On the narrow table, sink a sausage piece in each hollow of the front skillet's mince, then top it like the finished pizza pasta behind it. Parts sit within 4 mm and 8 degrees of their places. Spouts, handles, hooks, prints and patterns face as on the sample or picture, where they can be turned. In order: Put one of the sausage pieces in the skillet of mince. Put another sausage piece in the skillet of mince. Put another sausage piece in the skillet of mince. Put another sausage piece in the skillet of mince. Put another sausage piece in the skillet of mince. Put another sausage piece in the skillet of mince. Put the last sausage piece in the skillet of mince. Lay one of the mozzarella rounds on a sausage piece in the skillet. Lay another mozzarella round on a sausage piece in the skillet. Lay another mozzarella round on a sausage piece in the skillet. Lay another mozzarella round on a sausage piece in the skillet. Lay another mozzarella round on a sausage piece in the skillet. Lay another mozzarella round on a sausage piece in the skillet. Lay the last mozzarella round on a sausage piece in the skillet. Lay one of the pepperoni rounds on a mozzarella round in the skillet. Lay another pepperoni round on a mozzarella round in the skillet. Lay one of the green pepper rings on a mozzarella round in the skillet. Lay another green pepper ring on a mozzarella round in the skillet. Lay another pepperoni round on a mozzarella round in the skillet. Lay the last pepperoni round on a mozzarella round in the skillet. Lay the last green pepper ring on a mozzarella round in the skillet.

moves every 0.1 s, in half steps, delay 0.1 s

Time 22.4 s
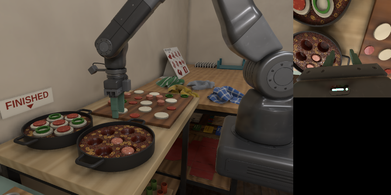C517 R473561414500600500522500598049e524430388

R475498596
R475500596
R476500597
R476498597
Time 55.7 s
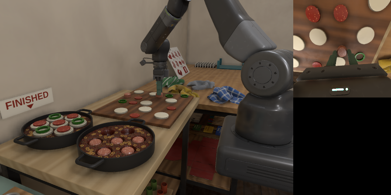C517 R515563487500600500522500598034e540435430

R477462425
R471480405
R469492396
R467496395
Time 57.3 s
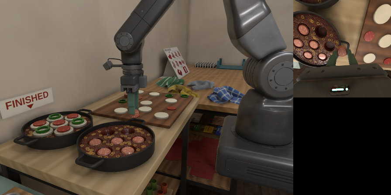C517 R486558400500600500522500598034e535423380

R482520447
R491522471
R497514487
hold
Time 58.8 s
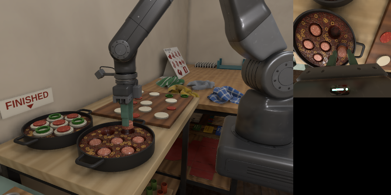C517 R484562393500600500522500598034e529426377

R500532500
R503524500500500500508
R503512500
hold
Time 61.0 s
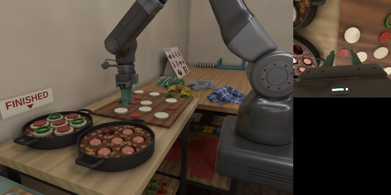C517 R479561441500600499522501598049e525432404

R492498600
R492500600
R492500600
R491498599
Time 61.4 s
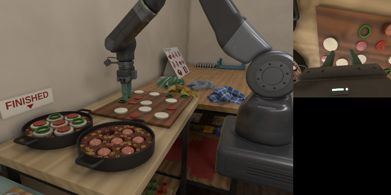C517 R477561463500600499522501598049e523439417

R491498599
R492500600
R492500597
R492504587
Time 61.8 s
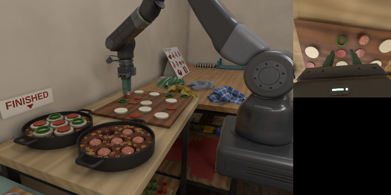C517 R475561486500600499522501598049e520448429

R493508573
R496512552
R499514530
R500510513
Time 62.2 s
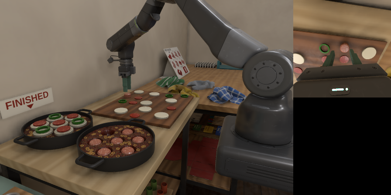C517 R473564501500600499522501598049e519457437

hold
hold
hold
hold
hold
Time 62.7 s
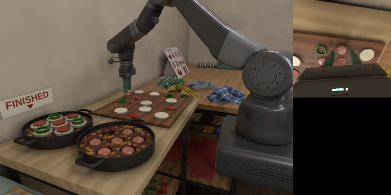C517 R473565502500600500522500598049e519457437

R501496494
hold
R499498496
hold
hold
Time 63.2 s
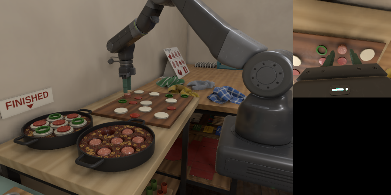C517 R473565501500600500522500598049e518457437

R504508499500500500497
R504518499500500500496
R503518500
R502514499
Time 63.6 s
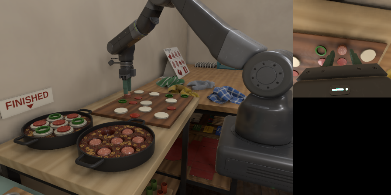C517 R474567502500600500522500598045e518458438

R502506496501500502497
hold
R500498497500500500497
hold
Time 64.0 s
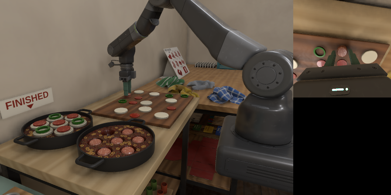C517 R474569502500600500522500598039e518459438

R502498499500500500497
hold
R502498499500500500497
hold
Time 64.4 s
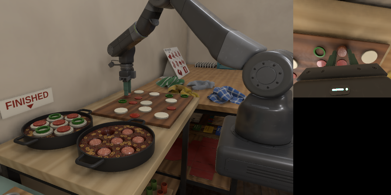C517 R474569502500600500522500598035e518459438

R500498497
hold
hold
hold
R502482499
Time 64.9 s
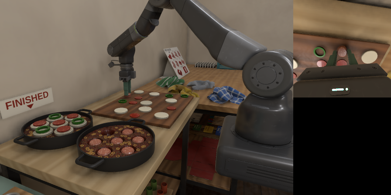C517 R474569502500600500522500598034e518459438

R501466494
R500452474
R499448452
R497460424
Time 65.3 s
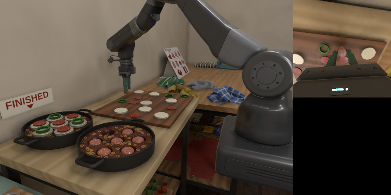C517 R473560497500600500522500598034e520452433

R495478403
R495490393
R496496392
R497498393
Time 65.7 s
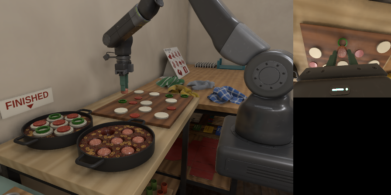C517 R472557474500600500522500598034e522442420

R496498394
R496500394
R496500394
R497498393
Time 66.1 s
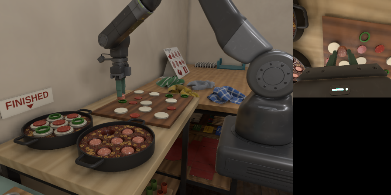C517 R471557451500600500522500598034e523435407

R497498393
R496498394
R496498394
R496498394
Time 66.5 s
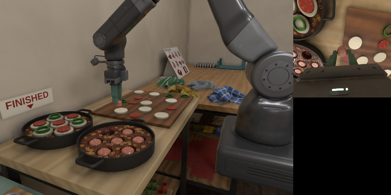C517 R470557427500600500522500598034e524431394

R496498394
R496498394
R496500397
R499506408
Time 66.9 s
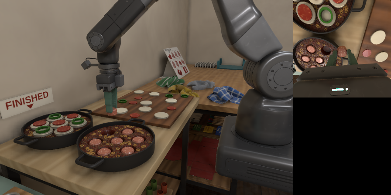C517 R468557404500600500522500598034e525428382

R498512422
R499518446
R501522470
R501514489
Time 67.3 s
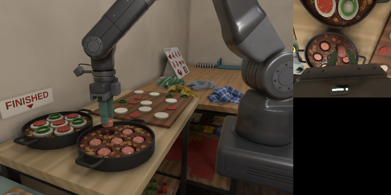C517 R468561391500600500522500598034e523430376

hold
hold
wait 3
R503498503
hold
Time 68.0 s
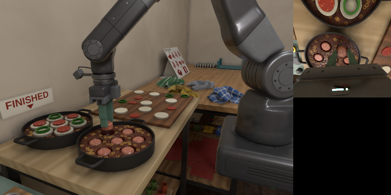C517 R468562391500600500522500598034e522430376

hold
hold
R503516500
R504532499
R503534500
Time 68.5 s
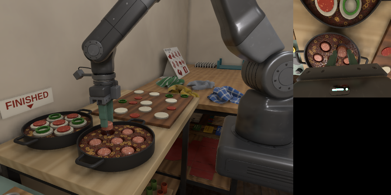C517 R468564391500600500522500598034e520432376

R503524500500500500508
R503512500
hold
hold
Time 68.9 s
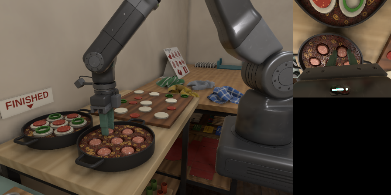C517 R468569391500600500522500598034e517434376

hold
hold
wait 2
R503484500
R505470503500500500529
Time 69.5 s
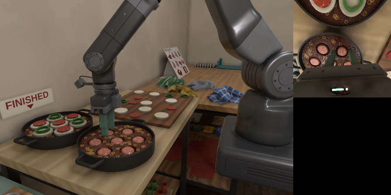C517 R468569391500600500522500598042e518433376

R524466519
R545472538
R563482554
R573492564
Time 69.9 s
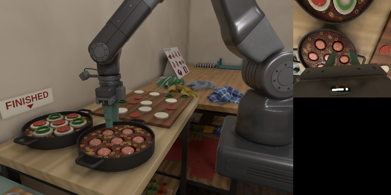C517 R474562397500600500522500598055e526428380

R576496567
R576498567
R576498567
R576498567
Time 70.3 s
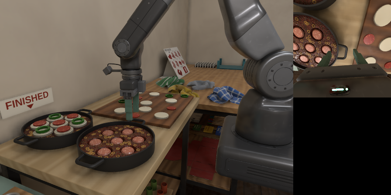C517 R491562412500600499522501598071e534424388

R576500567
R575504565
R567512556
R555518548
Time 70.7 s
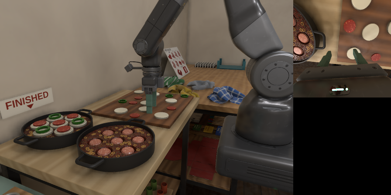C517 R507562426500600499522501598071e539423397

R537524532
R520526515
R507516505
hold
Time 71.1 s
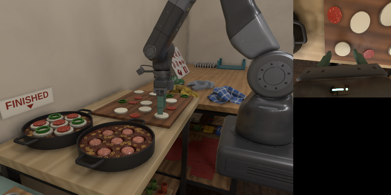C517 R514568432500600499522501598071e537425402

hold
R502498499
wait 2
R500500497
hold
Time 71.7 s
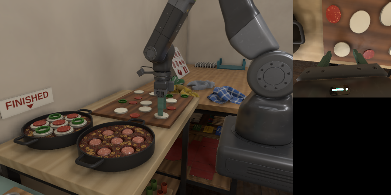C517 R514568432500600500522500598071e537425402

hold
hold
R502510499500500500497
R501522502
R500522500
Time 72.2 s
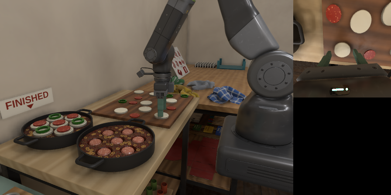C517 R514570432500600500522500598068e535426403

R500516500501500502497
R502508499
R502502499500502500497
hold
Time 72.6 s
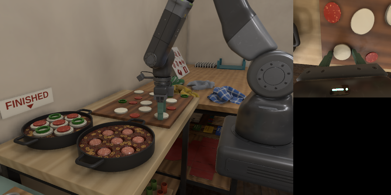C517 R514573432500600500523500597062e532428404

R502498499500500500497
hold
R502500499500500500497
hold
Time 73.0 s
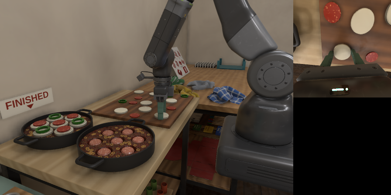C517 R514573432500600500523500597057e532428404

hold
hold
R500484500
R499466496
R489454480
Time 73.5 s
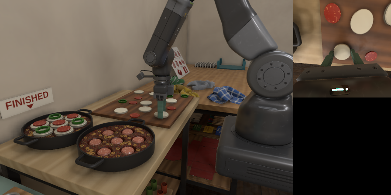C517 R514569432500600500523500597056e536426402

R475450461
R458462436
R447480417
R442492411
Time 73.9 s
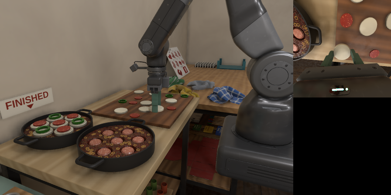C517 R505561419500600500523500597056e539422391

R442498411
R442500411
R441500409
R441500409
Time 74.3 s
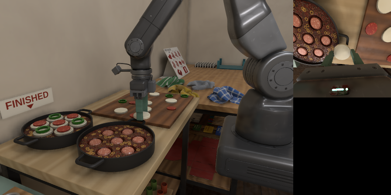C517 R492561399501600500523499597056e535423380

R443502412
R447504420
R454508432
R469514453
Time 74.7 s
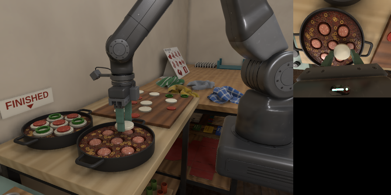C517 R480562382501600500523499597056e529426371

R481518471
R493512488
hold
hold
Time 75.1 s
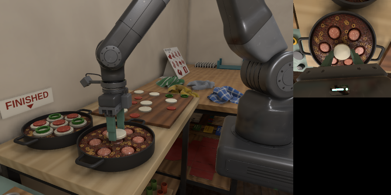C517 R477565378500600500523500597056e526428369

hold
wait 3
R503498503
hold
hold
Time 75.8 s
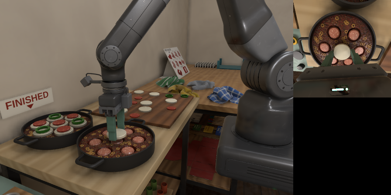C517 R477565378500600500523500597056e526428369

hold
R500508500
R500518500
R500518500
R502512499500500500505
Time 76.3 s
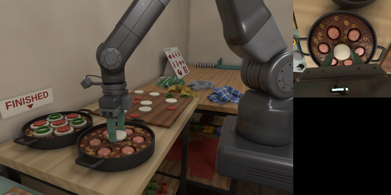C517 R477567378500600500523500597056e524430368

hold
hold
hold
hold
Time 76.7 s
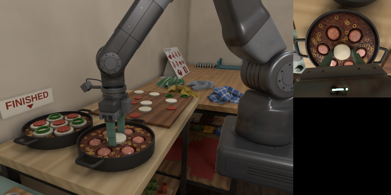C517 R477568378501600500523500597061e523430368

hold
R501484502
R502472506500500503510
R500470528
R497474557500500500500
R495484579
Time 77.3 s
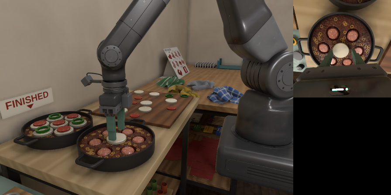C517 R477563382499600500523500597061e527427372

R494492590
R494496596
R494498596
R495500595
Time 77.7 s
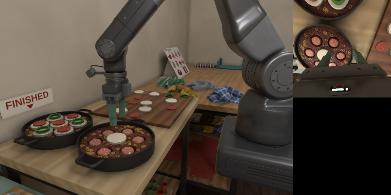C517 R475562402500600499523501597071e525428383

R494500593
R492498594
R494500596
R495500595
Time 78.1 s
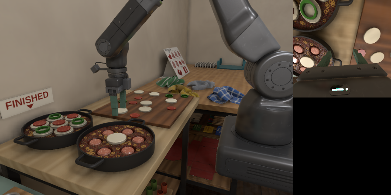C517 R473562423500600499523501597071e523432395

R495502592
R495510582
R496520568
R497524544
